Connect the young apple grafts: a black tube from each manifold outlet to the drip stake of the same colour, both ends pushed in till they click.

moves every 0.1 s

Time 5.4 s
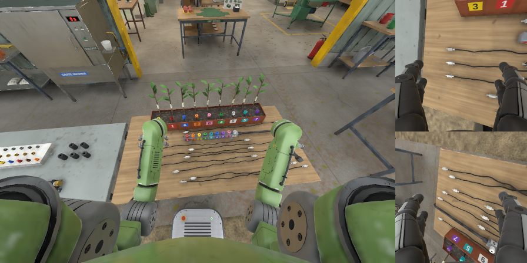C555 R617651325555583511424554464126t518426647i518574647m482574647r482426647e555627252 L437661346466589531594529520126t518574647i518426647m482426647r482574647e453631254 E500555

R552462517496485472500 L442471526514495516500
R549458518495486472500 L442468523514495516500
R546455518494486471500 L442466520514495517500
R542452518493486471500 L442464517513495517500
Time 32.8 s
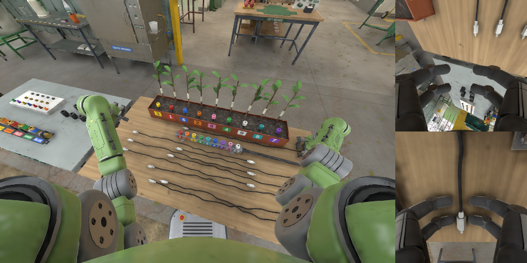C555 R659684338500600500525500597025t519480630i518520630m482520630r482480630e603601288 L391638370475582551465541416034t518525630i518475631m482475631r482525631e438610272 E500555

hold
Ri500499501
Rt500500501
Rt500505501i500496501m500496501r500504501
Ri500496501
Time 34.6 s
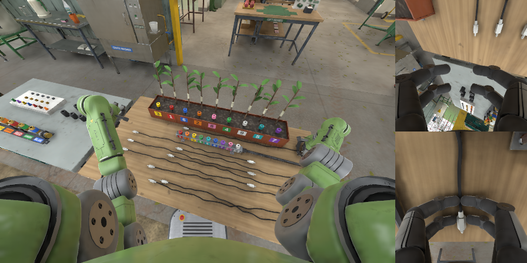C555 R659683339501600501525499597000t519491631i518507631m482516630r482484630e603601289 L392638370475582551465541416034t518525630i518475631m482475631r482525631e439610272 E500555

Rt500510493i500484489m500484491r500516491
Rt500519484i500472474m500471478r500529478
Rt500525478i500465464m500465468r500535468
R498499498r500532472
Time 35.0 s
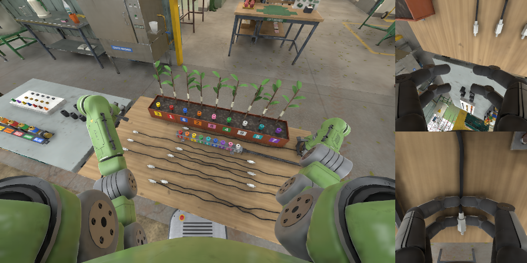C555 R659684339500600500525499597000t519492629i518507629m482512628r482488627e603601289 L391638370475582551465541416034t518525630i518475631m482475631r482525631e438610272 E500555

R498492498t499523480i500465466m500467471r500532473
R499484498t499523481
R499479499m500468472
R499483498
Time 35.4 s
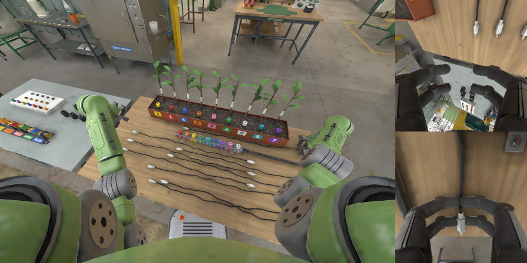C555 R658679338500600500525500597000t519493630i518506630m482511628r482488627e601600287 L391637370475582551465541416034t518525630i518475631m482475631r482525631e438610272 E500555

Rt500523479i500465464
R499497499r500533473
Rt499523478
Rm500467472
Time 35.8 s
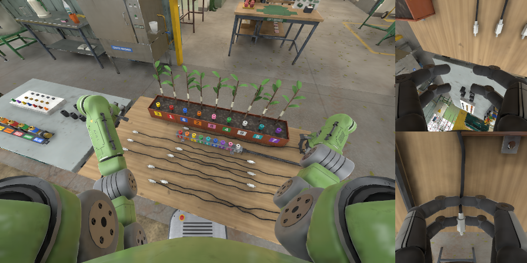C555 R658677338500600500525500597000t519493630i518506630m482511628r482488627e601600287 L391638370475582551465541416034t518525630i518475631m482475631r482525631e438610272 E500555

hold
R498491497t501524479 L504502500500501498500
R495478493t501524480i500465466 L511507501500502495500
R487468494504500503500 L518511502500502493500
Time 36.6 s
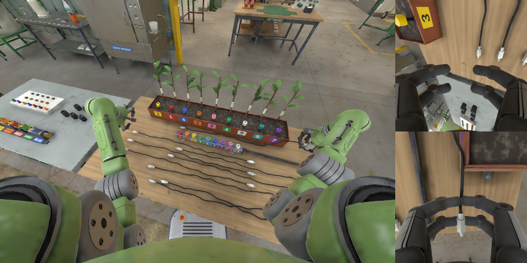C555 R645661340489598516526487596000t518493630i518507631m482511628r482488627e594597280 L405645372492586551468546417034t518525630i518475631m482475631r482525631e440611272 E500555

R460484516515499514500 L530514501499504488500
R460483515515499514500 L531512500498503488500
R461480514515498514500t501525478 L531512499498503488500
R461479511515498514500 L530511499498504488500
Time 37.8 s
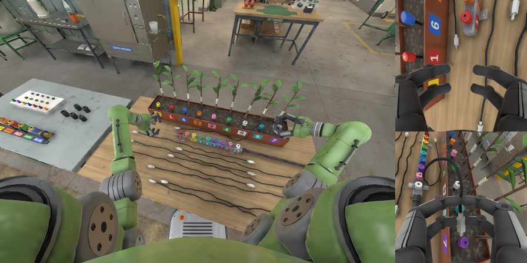C555 R596629351438552559533449580000t519493630i518507631m482511628r482488627e576599264 L444657370541582539481550415034t518525630i518475631m482475631r482525631e442611272 E500555

R463463489513491514500t499524478 L527503493496503489500
R463461489512491514500 L527502493496503488500
R463459490510491513500 L526502493496503488500
R464457493508492512500 L525502493496503488500
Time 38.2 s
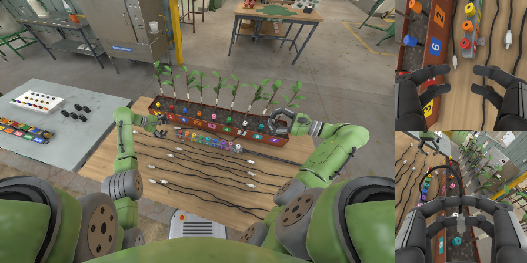C555 R581613347424530558534443575000t518493630i518506631m482511628r482488627e571604261 L456658367555577532486547413034t518525630i518475631m482475631r482525631e443611273 E500555

R465456497506492511500 L525501492495502489500
R466455501503492509500 L525500492495502489500
R467455506501493508500 L524499492495503489500
R468454511500495507500 L523498492495503488500
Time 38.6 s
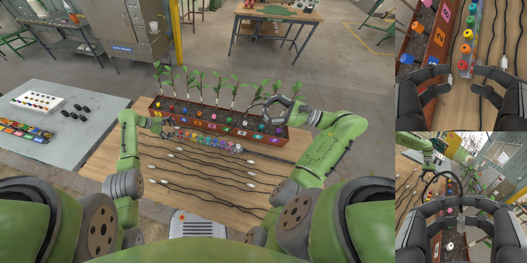C555 R567594348416517551534444575000t518493630i518506631m482511628r482488627e569604262 L467658364568569525490543410034t518525630i518475631m482475631r482525631e444611274 E500555

R469455514498496506500 L523498492495503489500
R469454514498497505500 L522497492495502489500
R469455513498497505500 L521496492495502489500
R468455511499497506500 L520496491494502489500
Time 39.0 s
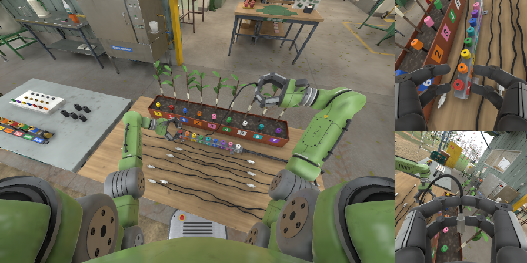C555 R555578353412513546534448578000t518493630i518506631m482511628r482488627e569601268 L476657361577560519493538408034t518525630i518475631m482475631r482525631e445611275 E500555

R468455510499497506500 L520495492494503489500
R470454509499497506500 L519495492495503489500
R472452508499497505500 L518494492495502489500
R474450505499497505500 L517494491494502489500
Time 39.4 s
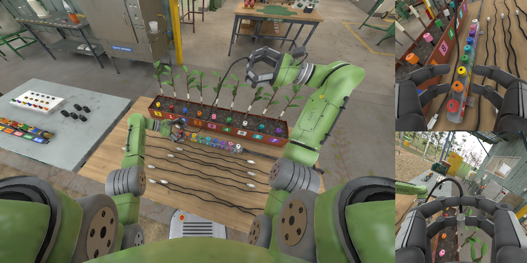C555 R541556358409506541533453582000t518493630i518506631m482511628r482488627e569595276 L485655357587547511495530405034t518525630i518475631m482475631r482525631e445611276 E500555

R477448503499498505500 L517493492494503490500
R482453502500498504500 L515493493494503491500
R488461500500499503500 L511494494495502492500
R493470499 L508496495496501494500
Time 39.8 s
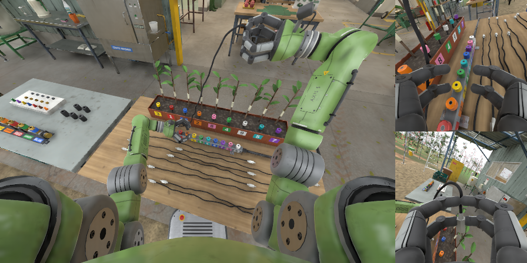C555 R533537360407502538533456583000t518493630i518506631m482511628r482488627e569587283 L492652354593536504495522403034t518525630i518475631m482475631r482525631e446610278 E500555

R495473499500500502500 L507496496497501495500
R496474499 L507496496498501495500
R497474499 L506496496498501495500
R498474499 L506496496497501495500
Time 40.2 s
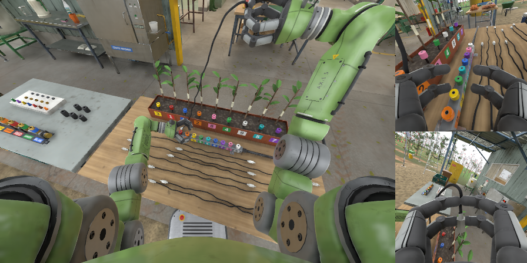C555 R531526360407501537533456584000t518493630i518506631m482511628r482488627e569580286 L494651353596530501496519402034t518525630i518475631m482475631r482525631e446610279 E500555

R498474498500500501500 L506496496497501496500
R498474498 L506496497497501496500
R499474498 L506495496497501495500
R499474498 L505495496497501495500
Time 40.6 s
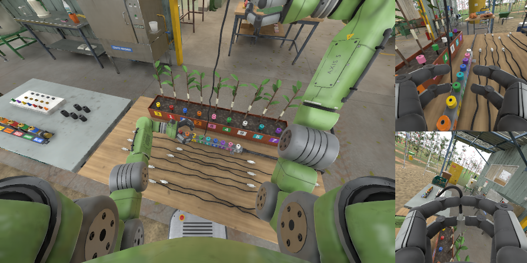C555 R531516360407500537533457584000t518493630i518506631m482511628r482488627e570573290 L497649352597523499495515401034t518525630i518475631m482475631r482525631e447610280 E500555

R500474498 L505496496497501495500
R500473498 L505496497497501495500
R499473499 L505496497497501496500
R499474499 L505495497497501496500
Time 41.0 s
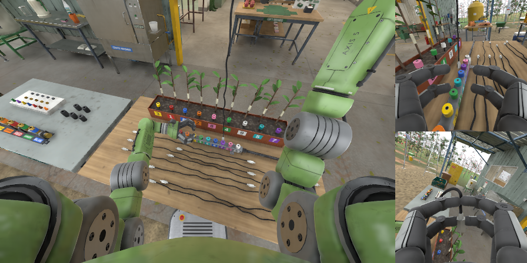C555 R531505360407500537533457584000t517493630i518506631m482511628r482488627e571565293 L499647351598517497495510401034t518525630i518475631m482475631r482525631e447610281 E500555

R499474498 L504495497497501496500
R500474498 L504496497497501496500
R499473498 L504496497498501495500
R499468498e507482520 L504495497497501495500
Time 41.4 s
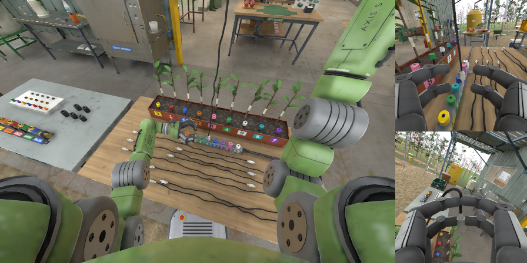C555 R531494360407500537533456584000t517493630i518506631m482511628r482488627e572556295 L501646350599511495494506400034t518525630i518475631m482475631r482525631e447610282 E500555

R499459498 L505494497496502494500
R500457498 L505494497496502494500
R500463498 L505494497496501494500
R499474497 L503495497497501496500
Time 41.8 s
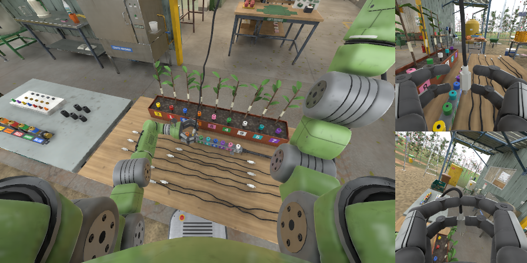C555 R531479360407501537533457584000t517493630i518506631m482511628r482488627e574544300 L504643349600502492492501400034t518525630i518475631m482475631r482525631e448611283 E500555

L502497497
hold
R500500499 Le500523494
hold
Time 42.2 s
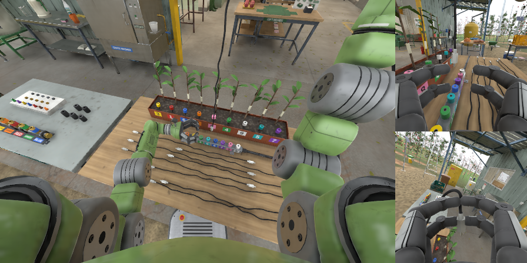C555 R531476360407500537534457584000t517493630i518506631m482511628r482488627e574542300 L504643349600501491491500400034t518525630i518475631m482475631r482525631e448611284 E500555

hold
hold
L500499498500500499500
hold
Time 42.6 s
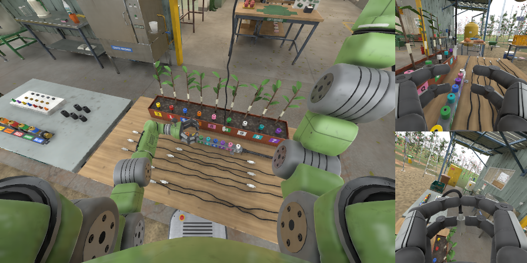C555 R531476360407500537534456584000t517493630i518506631m482511628r482488627e574542300 L504643349600500491491500400034t518525630i518475631m482475631r482525631e448611284 E500555

R499500498
hold
hold
hold
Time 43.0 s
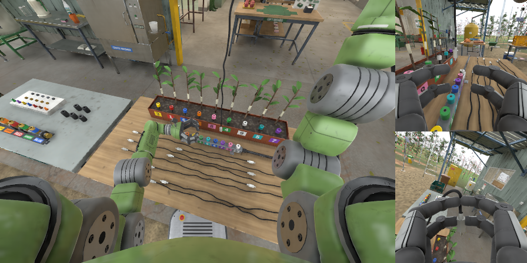C555 R531476360407500537534457584000t517493631i518506631m482511628r482488627e574542300 L504643349600500491491500400034t518525630i518475631m482475631r482525631e448611284 E500555

hold
hold
hold
hold
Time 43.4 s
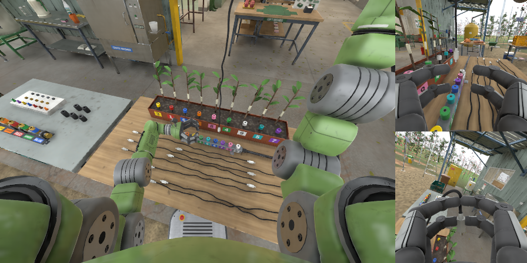C555 R531476360407500537534456584000t517493631i518506631m482511628r482488627e574542300 L504643349600500491491500400034t518525630i518475631m482475631r482525631e448611284 E500555

hold
hold
hold
hold
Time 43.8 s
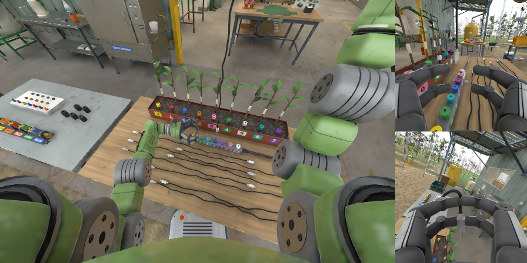C555 R531476360407500537534457584000t517493631i518506630m482511628r482488627e574542300 L504643349600500491491500400034t518525630i518475631m482475631r482525631e448611284 E500555

hold
hold
hold
hold
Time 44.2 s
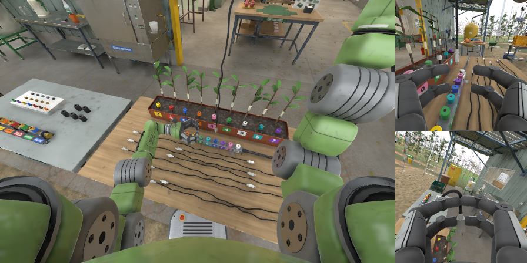C555 R531476360407500537534457584000t517493631i518506630m482511628r482488627e574542300 L504643349600500491491500400034t518525630i518475631m482475631r482525631e448611284 E500555

hold
hold
hold
hold
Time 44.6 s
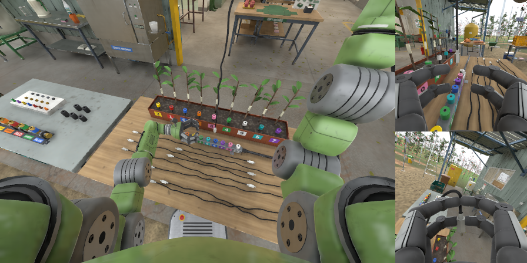C555 R531476360407500537534456584000t517493631i518506630m482511628r482488627e574542300 L504643349600500491491500400034t518525630i518475631m482475631r482525631e448611284 E500555

hold
hold
hold
hold
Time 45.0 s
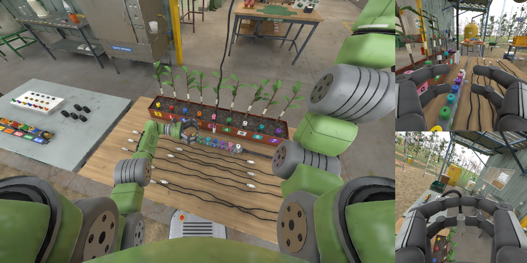C555 R531476360407500537534457584000t517493631i518506630m482511628r482488627e574542300 L504643349600500491491500400034t518525630i518475631m482475631r482525631e448611284 E500555

Rt501525477
hold
hold
hold
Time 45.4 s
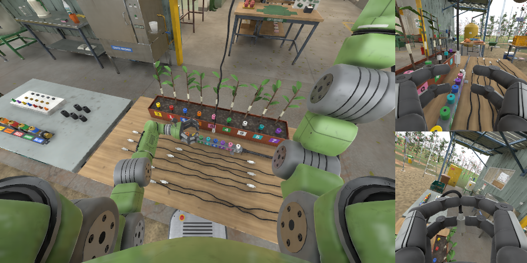C555 R531476360407500537534457584000t517493631i518506630m482511628r482488627e574542300 L504643349600500491491500400034t518525630i518475631m482475631r482525631e448611284 E500555

hold
hold
hold
hold
hold
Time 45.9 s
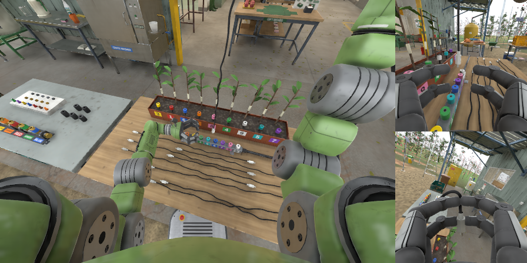C555 R531476360407500537534457584000t517493631i518506630m482511628r482488627e574542300 L504643349600500491491500400034t518525630i518475631m482475631r482525631e448611284 E500555

hold
hold
hold
R499499498500499500500
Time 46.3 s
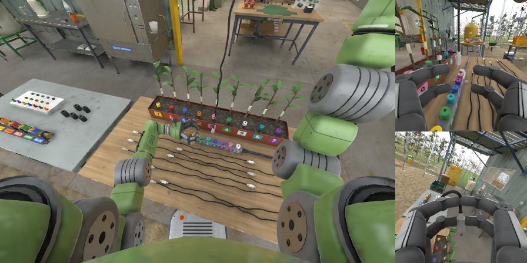C555 R531476360407500537534457584000t517493631i518506630m482511628r482488627e574542300 L504643349600500491491500400034t518525630i518475631m482475631r482525631e448611284 E500555

R499499498
hold
hold
Rt502525476
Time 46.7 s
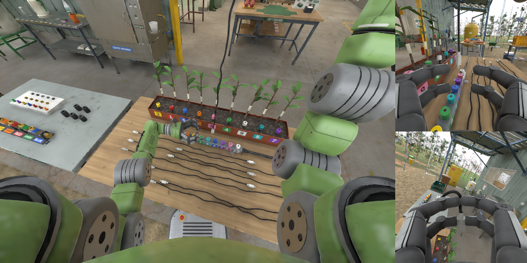C555 R531476360407500537533457584000t517493631i518506630m482511628r482488627e574542300 L504643349600500491491500400034t518525630i518475631m482475631r482525631e448611284 E500555

hold
hold
Rt499525476
Rt498525477i500465464
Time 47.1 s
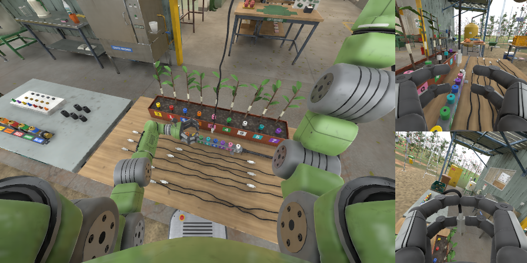C555 R531476360407500537533457584000t520492631i518506630m482511628r482488627e574542300 L504643349600500491491500400034t518525630i518475631m482475631r482525631e448611284 E500555

hold
Rt499525476
Ri500465462
hold
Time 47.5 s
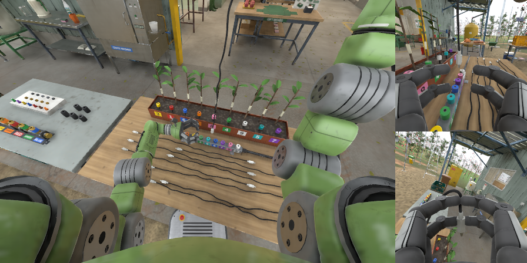C555 R531476360407500537533457584000t519493631i518506631m482511628r482488627e574542300 L504643349600500491491500400034t518525630i518475631m482475631r482525631e448611284 E500555

hold
Rt499525475i500463461m500467472r500534472
Ri500463460m500466471
hold
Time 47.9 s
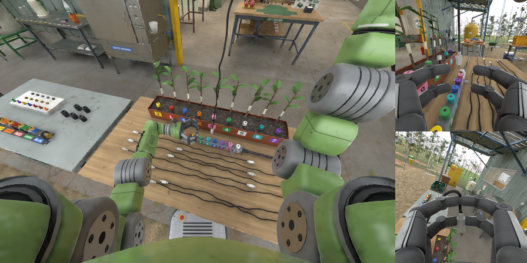C555 R531476360407500537533457584000t518493631i518506631m482511628r482488627e574542300 L504643349600500491491500400034t518525630i518475631m482475631r482525631e448611284 E500555

Rt500526475r500535471
Ri500464461
hold
hold
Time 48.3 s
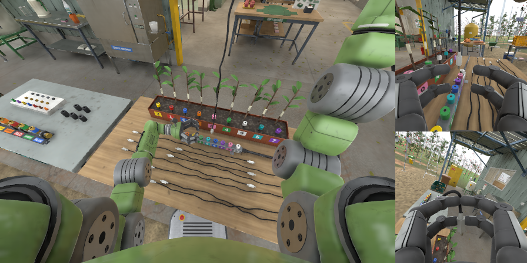C555 R531476360407500537533457584000t518493631i518506631m482511628r482488628e574542300 L504643349600500491491500400034t518525630i518475631m482475631r482525631e448611284 E500555

hold
hold
hold
hold
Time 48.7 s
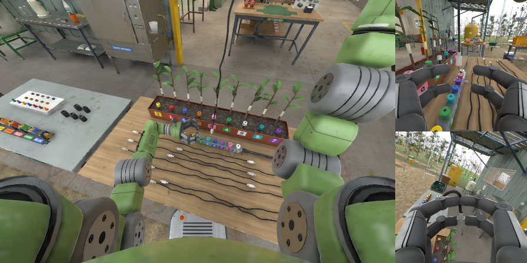C555 R531476360407500537533457584000t518493631i518506631m482511628r482488628e574542300 L504643349600500491491500400034t518525630i518475631m482475631r482525631e448611284 E500555

hold
hold
hold
hold
